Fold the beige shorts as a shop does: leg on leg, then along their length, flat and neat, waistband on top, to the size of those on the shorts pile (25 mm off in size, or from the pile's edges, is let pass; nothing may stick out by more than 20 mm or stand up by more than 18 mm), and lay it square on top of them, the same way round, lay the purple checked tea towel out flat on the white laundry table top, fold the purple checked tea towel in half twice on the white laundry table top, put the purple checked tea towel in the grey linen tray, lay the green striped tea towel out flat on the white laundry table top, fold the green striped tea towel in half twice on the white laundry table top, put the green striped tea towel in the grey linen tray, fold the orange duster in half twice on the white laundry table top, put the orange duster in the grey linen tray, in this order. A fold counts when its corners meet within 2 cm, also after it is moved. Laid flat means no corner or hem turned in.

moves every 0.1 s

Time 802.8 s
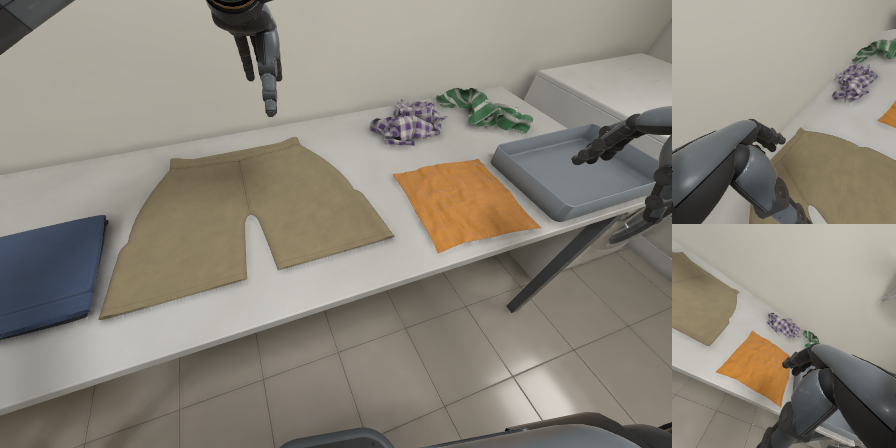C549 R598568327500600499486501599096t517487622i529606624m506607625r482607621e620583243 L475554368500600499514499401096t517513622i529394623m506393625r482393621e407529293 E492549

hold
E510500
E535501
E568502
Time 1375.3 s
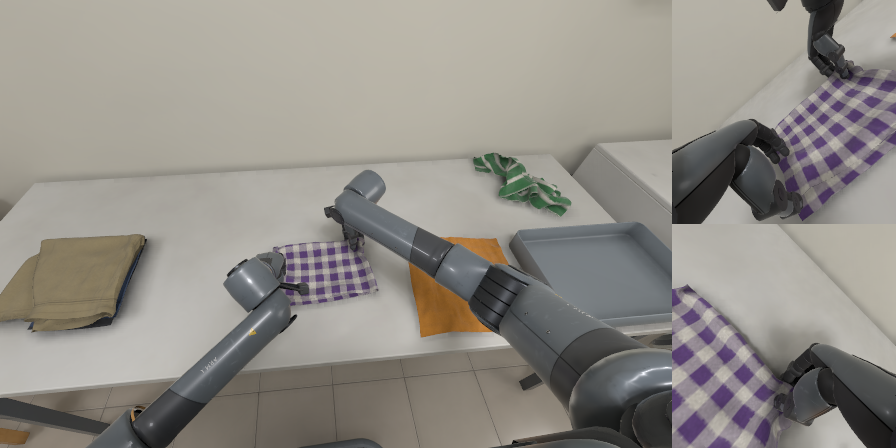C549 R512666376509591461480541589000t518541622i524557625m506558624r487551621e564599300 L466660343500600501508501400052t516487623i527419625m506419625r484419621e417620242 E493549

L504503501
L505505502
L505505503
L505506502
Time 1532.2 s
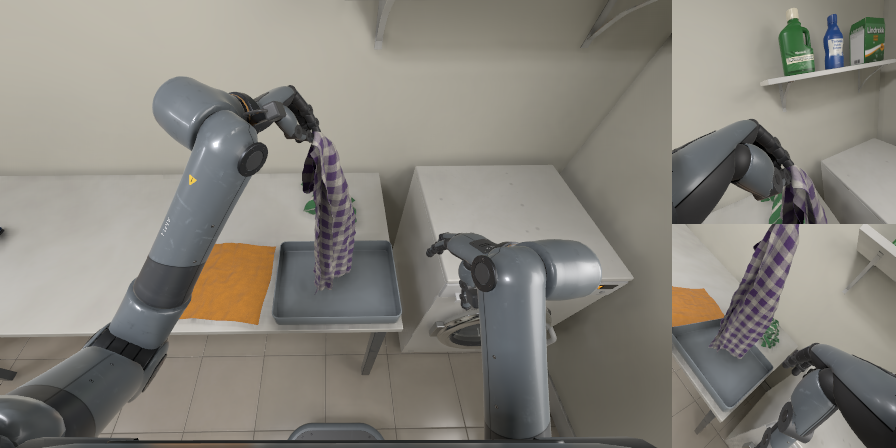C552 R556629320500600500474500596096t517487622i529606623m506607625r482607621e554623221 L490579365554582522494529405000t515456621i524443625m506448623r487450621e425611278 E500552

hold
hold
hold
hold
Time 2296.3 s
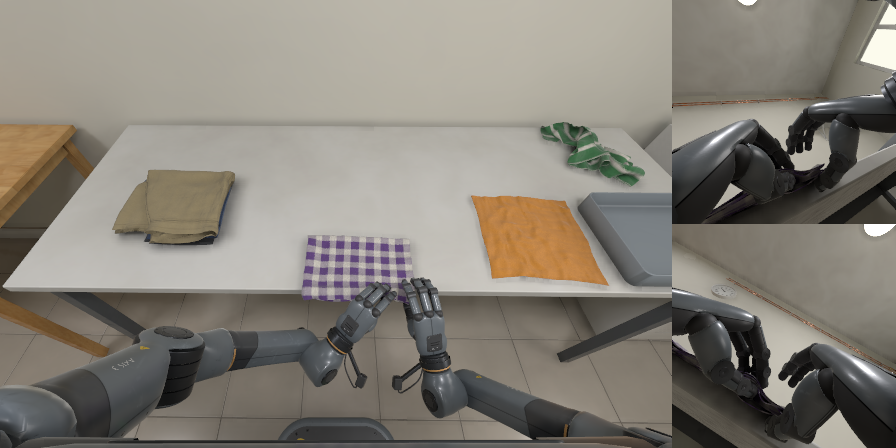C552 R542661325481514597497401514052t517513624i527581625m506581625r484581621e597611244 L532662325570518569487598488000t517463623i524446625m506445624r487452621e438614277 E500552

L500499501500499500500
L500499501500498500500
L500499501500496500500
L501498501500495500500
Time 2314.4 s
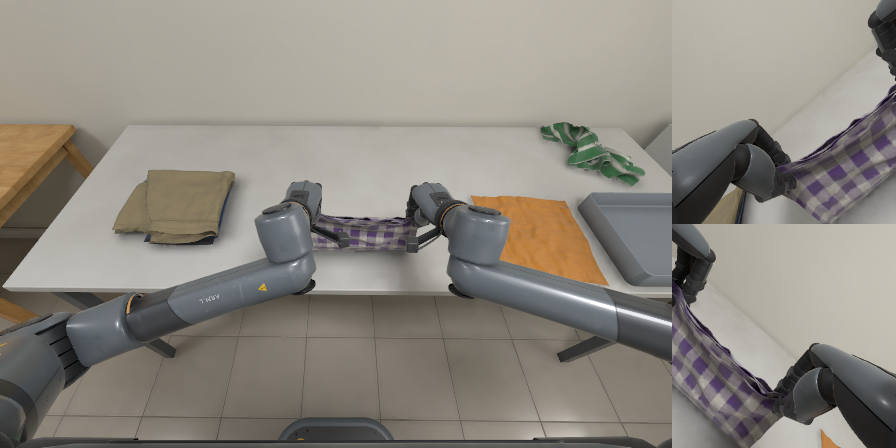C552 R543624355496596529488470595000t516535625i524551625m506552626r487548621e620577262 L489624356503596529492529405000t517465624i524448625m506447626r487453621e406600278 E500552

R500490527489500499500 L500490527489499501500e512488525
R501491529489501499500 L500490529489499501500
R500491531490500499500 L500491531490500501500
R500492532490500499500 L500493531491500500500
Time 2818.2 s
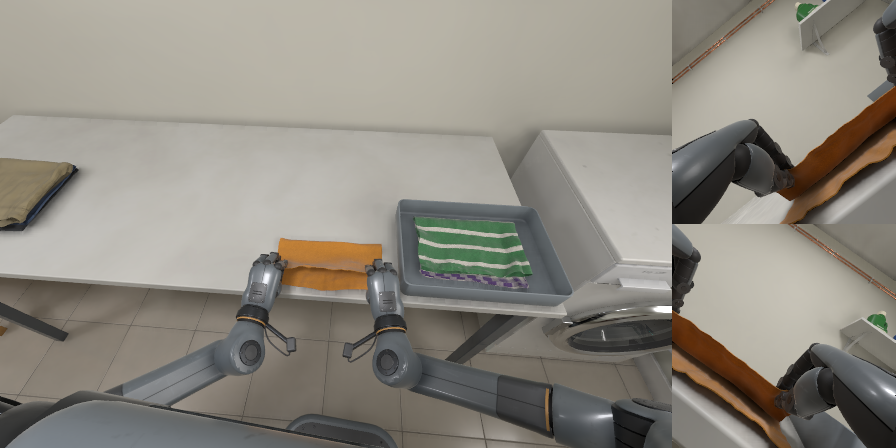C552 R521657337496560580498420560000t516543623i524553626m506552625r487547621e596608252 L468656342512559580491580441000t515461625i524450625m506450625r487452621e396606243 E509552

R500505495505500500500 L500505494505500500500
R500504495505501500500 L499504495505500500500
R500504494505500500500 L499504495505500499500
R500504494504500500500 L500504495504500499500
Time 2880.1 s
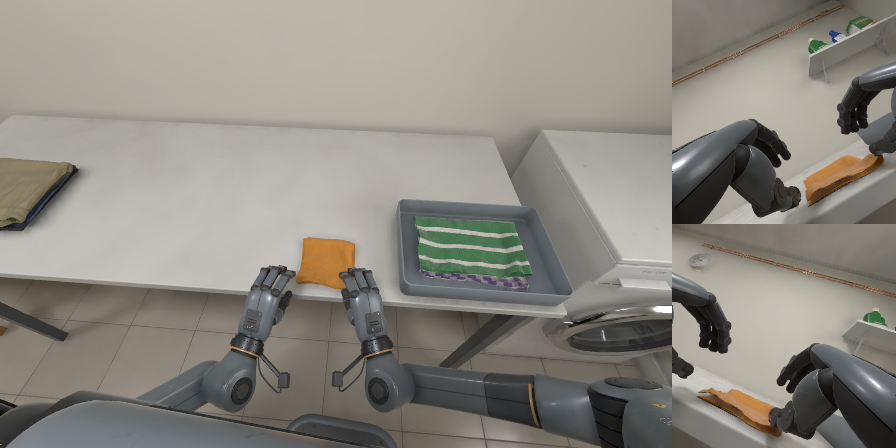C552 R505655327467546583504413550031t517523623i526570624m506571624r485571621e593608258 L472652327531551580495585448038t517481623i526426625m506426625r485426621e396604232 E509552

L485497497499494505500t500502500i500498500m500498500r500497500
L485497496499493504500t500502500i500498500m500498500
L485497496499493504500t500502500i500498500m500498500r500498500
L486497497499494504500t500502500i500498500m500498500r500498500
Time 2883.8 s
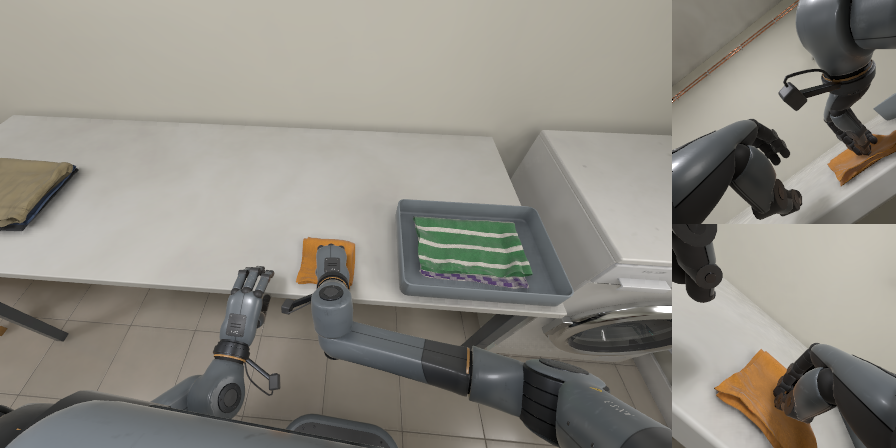C552 R494662345501593538501462593000t516542623i524552624m506550624r487549621e575613265 L462650325514556582495583444046t517484623i526422625m506422625r485422621e396600222 E509552

Ri499490496
R500501500
R500502500
R500502500
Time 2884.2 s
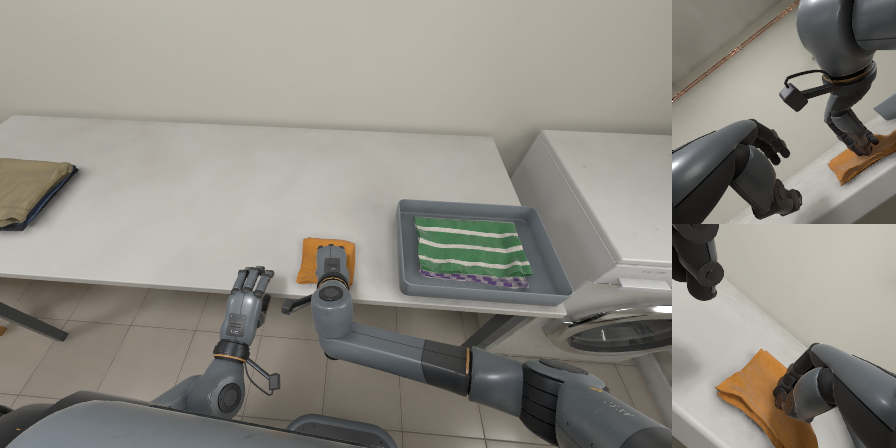C552 R494662345501593538501462593000t516543622i524551624m506549625r487548621e574613265 L462650325514556582495583444046t517484623i526422625m506422625r485422621e396600222 E509552

R500503500
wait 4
Rt503515494
hold
hold
hold
R500502499
R500502496
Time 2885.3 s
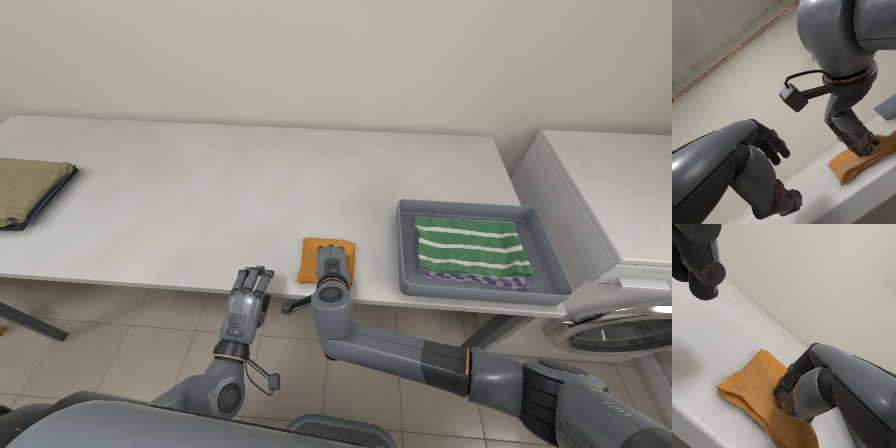C552 R494663344501593538501462593000t516543622i524552624m506549625r487548621e574613264 L462650325514556582495583444046t517484623i526422625m506422625r485422621e396600222 E509552

R500502493
R500502492
R500502492
R500502492
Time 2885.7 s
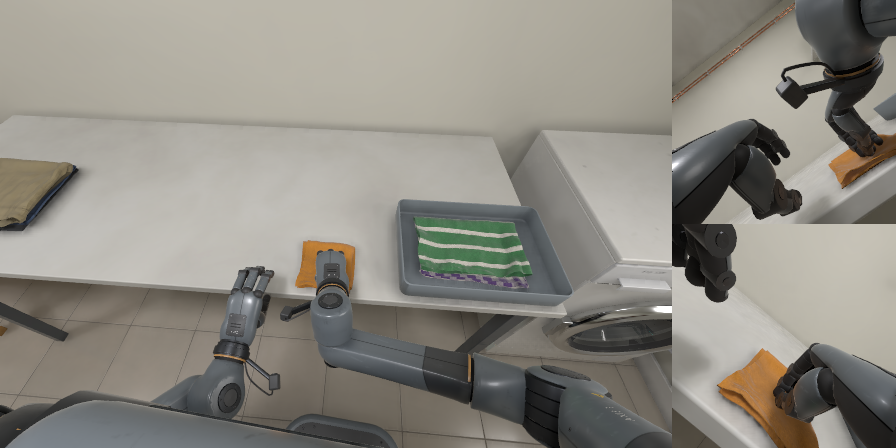C552 R494663341501593538501462593000t516544622i524552625m506549625r487548621e575614263 L462650325514556582495583444046t517484623i526422625m506422625r485422621e396600222 E509552

R500502492
R500502492
R500502492
R500502492
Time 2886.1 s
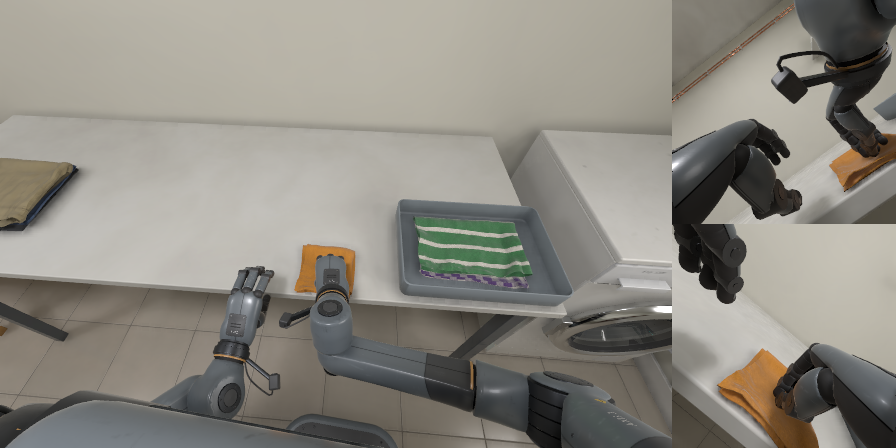C552 R494663338501593538501462593000t516544622i524552625m506549625r487548621e576615261 L462650325514556582495583444046t517484623i526422625m506422625r485422621e396600222 E509552

R499502492
R499502492
R500502492
R500502492
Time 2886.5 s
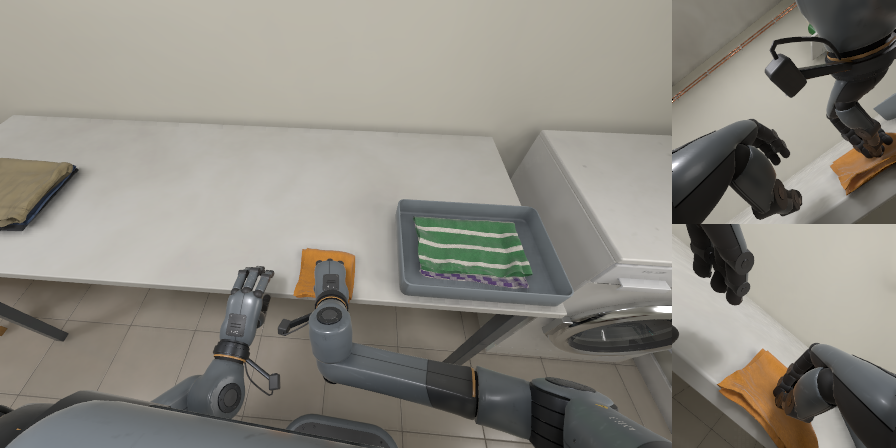C552 R494663335501593538501462593000t516544622i524552625m506549625r487548621e576615259 L462650325514556582495583444046t517484623i526422625m506422625r485422621e396600222 E509552

R499502492
R499502492
R499502492
R500502492
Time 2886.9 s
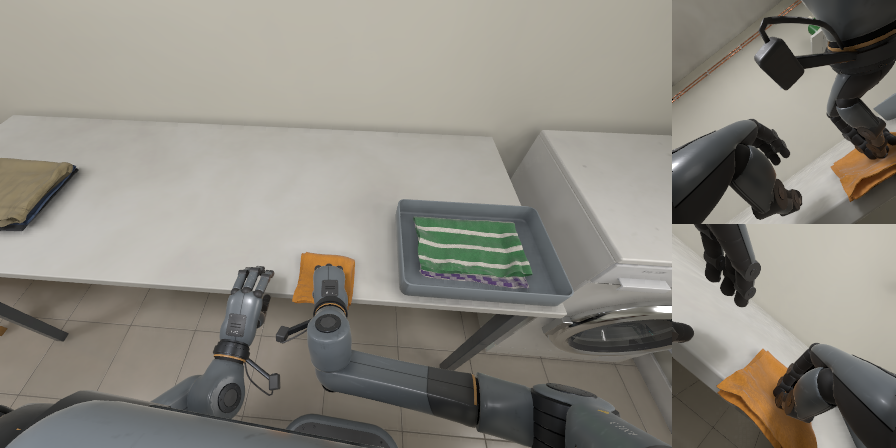C552 R493663332501592538501462592000t516544622i524552625m506549625r487548621e576616258 L462650325514556582495583444046t517484623i526422625m506422625r485422621e396600222 E509552

R500502493
hold
hold
hold
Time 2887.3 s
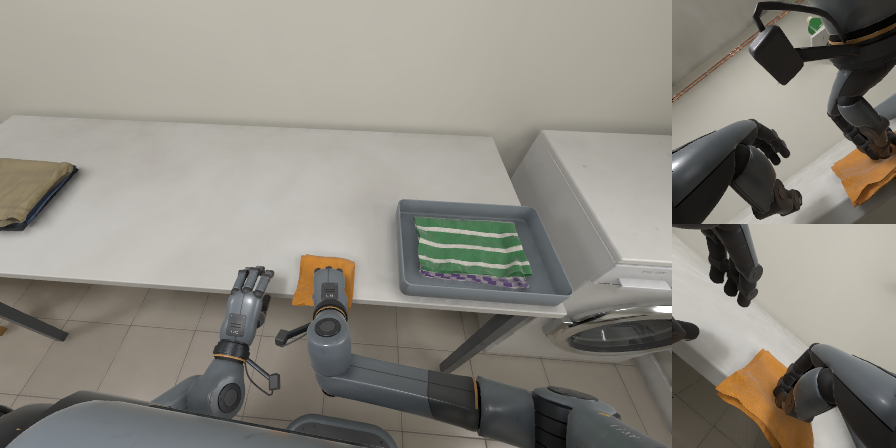C552 R493663330501593538501462593000t516544622i524552625m506549625r487548621e577616257 L462650325514556582495583444046t517484623i526422625m506422625r485422621e396600222 E509552

hold
R501496499 L498501498500501499500t500502500i500499500m500499500r500498500
R501489498502500500500 L497502495501502498500t500503500i500498500m500498500r500497500
R502483498504500500500 L496502493502504498500i500497500m500497500
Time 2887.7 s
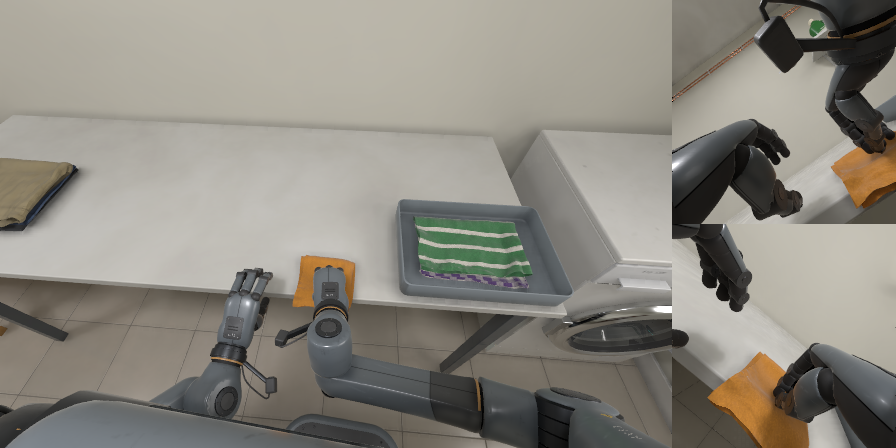C552 R493659329501592540501460592000t516543622i524552625m506549625r487548621e577616256 L461651324517555582495584445049t517486623i526421625m506421625r484420621e395599222 E509552

R504481496505500501500m500495497 L496502492503505497500
R506484494507500502500t502510496i500494497m500498498r500503500 L497503491503505496500t500502500i500498500m500498500r500498500
R509489493510500503500t501502499i500499499m500502499r500505500e515496495 L500502492502505497500t500502500i500498500m500498500r500498500
R511493492511500504500t500491501i501510501m500511500r499511500 L502501493502505497500
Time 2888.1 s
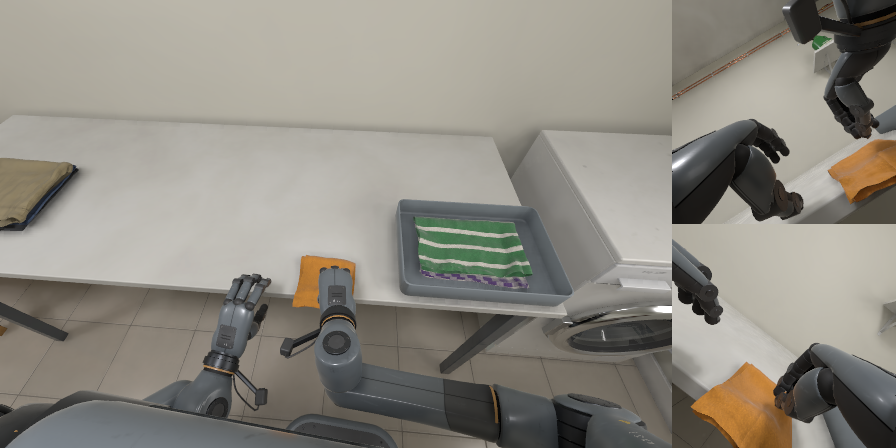C552 R496653328498587549502451587000t516543622i524552624m506550624r487550621e582615254 L460652320525551583496586449053t516488623i527419625m506418625r484418621e391597225 E509552

R512495491511500505500t500495501i500503500m500506500r499506500 L503502493503505497500t500502500i500498500m500498500r500498500
R511496490511500505500t500491501i501507500m500509501r499508500 L503502493503505497500
R510497490511499504500t500496501i500502500m500503501r500504500 L503502493502505497500t500502500
R507500489510498503500t500492500i501507500m500508500r499508500 L503502493503505497500i500499500
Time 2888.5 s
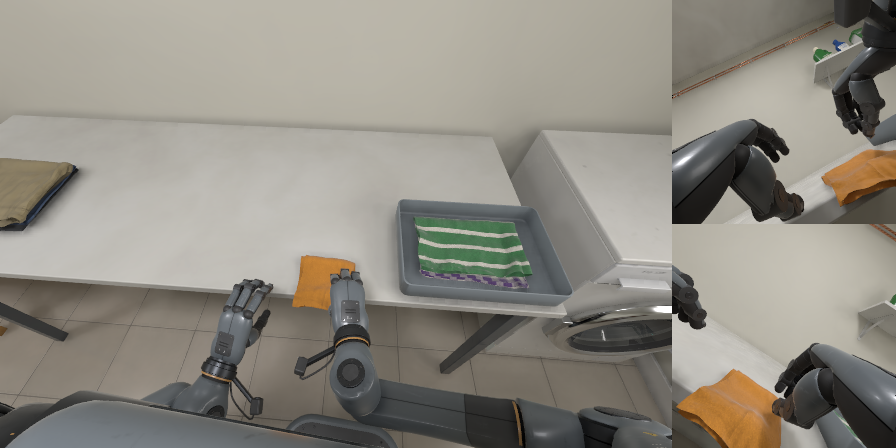C552 R501651323491576564505436577009t517534624i525560625m506560625r486559621e588614250 L462652317534545582496588453057t516490623i527417625m506417625r484416621e390596228 E509552

R504502489510498502500t500497500i500502500m500502500r500503500 L505503493504505498500i500499500m500499500r500499500
R503503489510498502500t500493500i501506500m500506500r499507500 L507504494504504498500
R503503488510498501500t500498500i500502500m500501500r500502500 L507505494504504497500i500499500
R503504487510497501500t500493500i501507500m500507500r499507500 L508506493504505497500e502506511
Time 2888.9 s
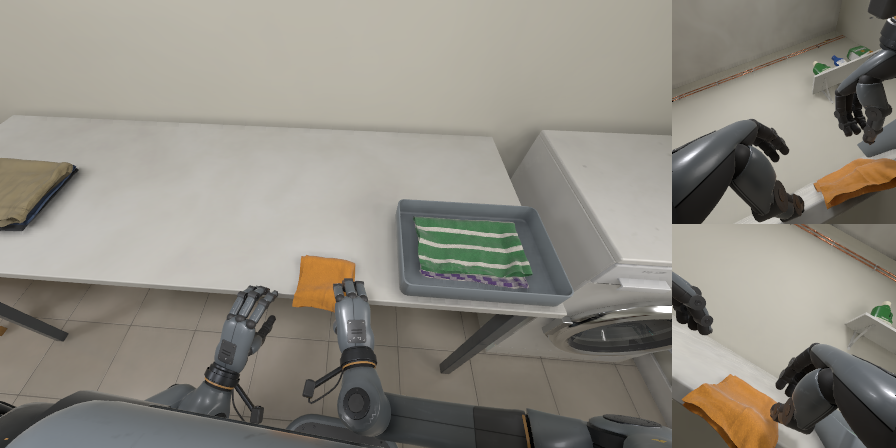C552 R502652319488567574505426568019t516529624i525564625m506564625r486565621e591613248 L465654314540539583497591458058t516490623i527416625m506416625r484416621e391598230 E509552

R503504487510497502500t500498500i500502500m500502500r500501500 L509506494504505498500t500501500i500499500m500499500r500499500e502507514
R502505488510498502500t500493500i501506500m500507500r499506500 L510506495504505498500e504508513
R501505489511498501500t500498500i500502500m500502500r500501500 L511506495504505498500i500499500m500499500r500499500e506508513
R500507488512498500500t500493500i501507500m500507500r499507500 L514506496505504498500e507510514
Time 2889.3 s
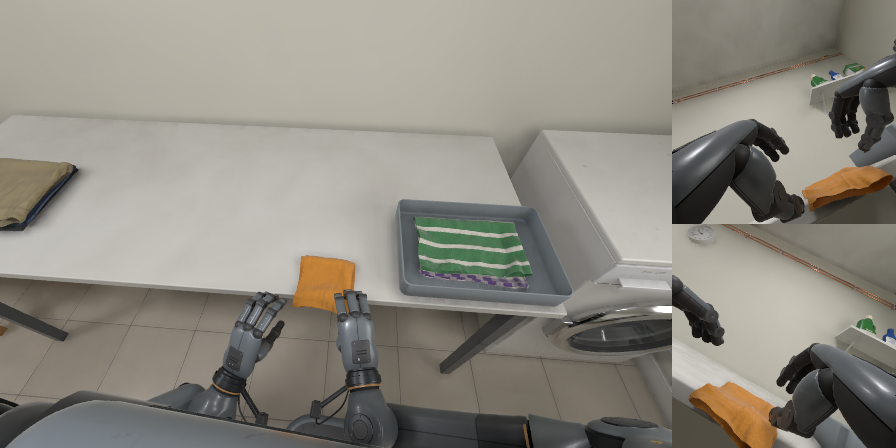C552 R503653313483551584504415553029t516524624i526570625m506570625r485570621e591613248 L470656311549531582497594466060t516491623i527415625m506415625r484415621e392601236 E509552

R500510488513499500500t500498500i500502500m500501500r500501500 L516506497505504498500t501501500i500499500m500499500r500499500e509511514
R499513488514499499500t500493500i501506500m500506500r499506500 L517506498504504498500e510511514
R499515490515499499500t500498500i500501500m500501500r500502500 L517506498504504499500t500502500i500499500m500499500r500499500e511511514
R499518491515499499500t500493500i501506500m500507500r499507500 L515508498505504499500m500499500r500499500e511511517
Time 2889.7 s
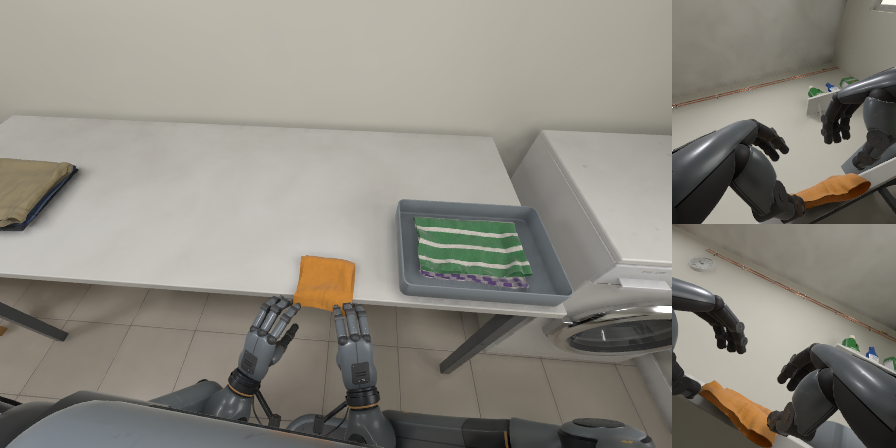C552 R502659308482531593502405532039t516519624i526575625m506575625r485575621e584616248 L478659310554524581498596473061t517492623i527414625m506414625r484414621e397606242 E509552

R500519495514499499500t500499500i500501500m500501500r500502500 L510509500506504498500t500503500i500498500m500498500r500498500e511510521
R500519501511500499500t500493500i501507500m500507500r499506500 L504512504507502499500i500498500m500498500r500498500e514511524
R500518506509500499500t501499500i500502500m500501500r500501500 L501515507508500499500t500502500i500498500m500498500r500498500e518512527
R501514508507500499500t501493500i501507500m500507500r499506500 L501514507507500499500m500498500r500498500e519511524
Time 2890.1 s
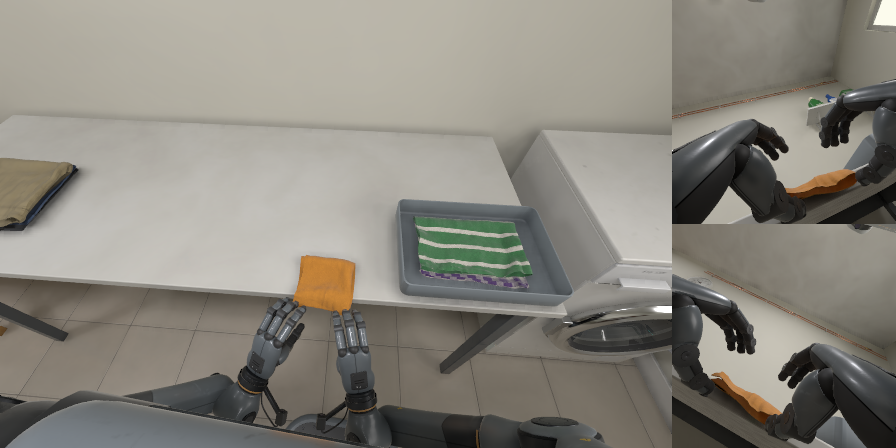C552 R502666309482515597501401516049t517514624i527580625m506580625r484580621e573620248 L480664312556513581499599484066t517495623i527412625m506412625r484412621e404611253 E509552

R501510506505500500500t500490500i501509500m500509500r499509500 L501511506505500500500i500499500e515507519
R501505503t500491500r499509500
L500501501
L500500499500500500500
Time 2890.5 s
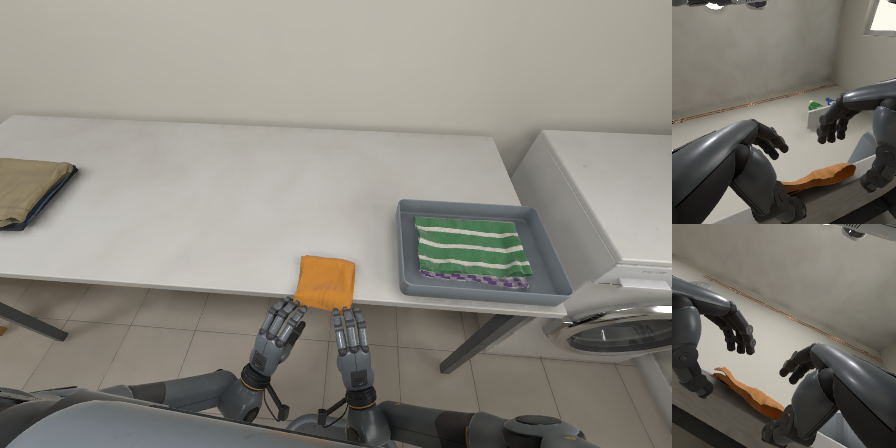C552 R502668310482512598501401513066t517506624i527588625m506588625r484588621e568621249 L480666313557511582499599487067t517495623i527412625m506411625r484411621e407613257 E509552

hold
R500501501t500499500 Lt500501500
R500501502 L500501502
R500500504501500500500t500499500i500501500m500501500r500501500 L500502504i500499500r500499500e503500507
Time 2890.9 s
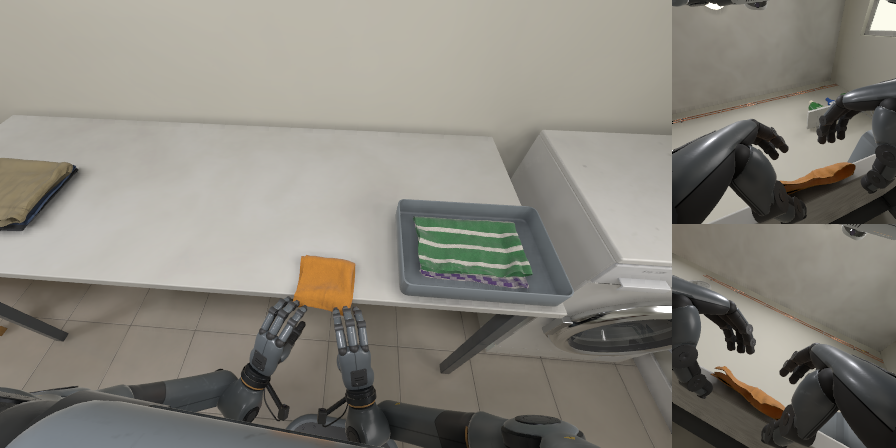C552 R502668311482512598501401513067t517504624i527588625m506588625r484589621e568621249 L480666314557511582499599488068t517495623i527412625m506411625r484411621e408613258 E509552

R501501506 L501502506501500500500e504500512
R501501508501501499500t500499500i500501500 L501502508t500501500i500499500m500499500e505500514
R500501509i500501500m500501500r500501500 L501502509i500499500e505500513
R500501509i500501500r500501500 L501501509501500500500i500499500r500499500e505499513
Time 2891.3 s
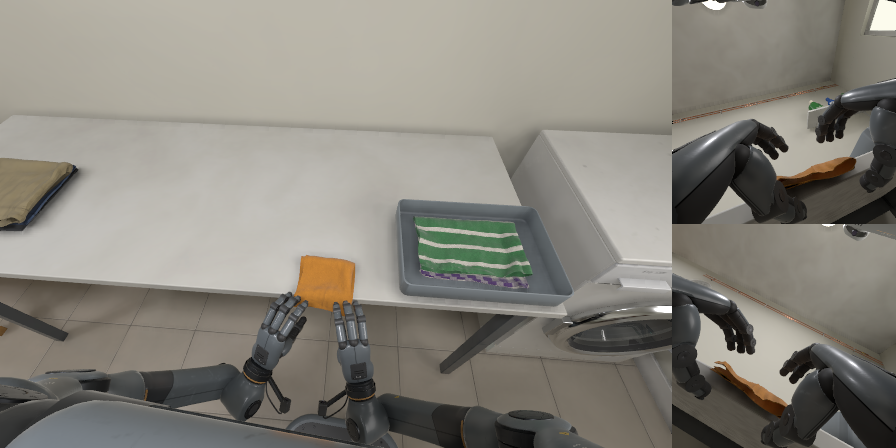C552 R502668314483511598500401511069t517504624i527589625m506589625r484590621e566621250 L480667317557510582499599489069t517496624i527411625m506410625r484410621e410613263 E509552

R501500508501500500500 L500500509t500501500m500499500e505499512
R501500508t500499500i500501500m500501500r500501500 L500500509501500500500i500499500e504498512
R501500510 L501500509e504498513
R501499511m500501500 L502499510t500501500i500499500m500499500r500499500e504497514
